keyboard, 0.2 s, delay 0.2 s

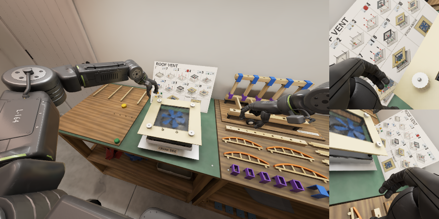R 337 331 287, 1 100 -1, -46 2 89, 40, tips 12 13 104, 20 66 105, 5 66 106, -8 34 56, -18 33 50. L -72 374 539, 0 100 0, -58 0 -81, 38, tips 13 -14 105, 20 -65 106, 5 -65 105, -8 -34 55, -18 -33 50. Base. Camera 540, 0 68 73, 100 0 0

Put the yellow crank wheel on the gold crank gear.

R> d40 r8 w1 e2 x1 L> a50 f15 w15 q1
